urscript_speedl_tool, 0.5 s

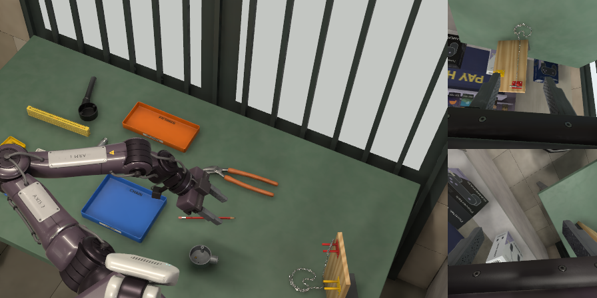R 385 1449 465, 0 100 0, -63 0 77, 110. L 34 1473 913, 71 69 -14, 19 1 98, 60. Camera 1770, 2 80 60, 100 -3 0

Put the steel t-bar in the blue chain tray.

speedl(in_tool([0.000, 0.000, 0.000, 0.00, 0.00, 0.00]), a=5) # right
rq_move(0) # right
speedl(in_tool([-0.173, -0.015, 0.196, 0.02, -0.02, 0.02]), a=5) # left
rq_move(117) # left
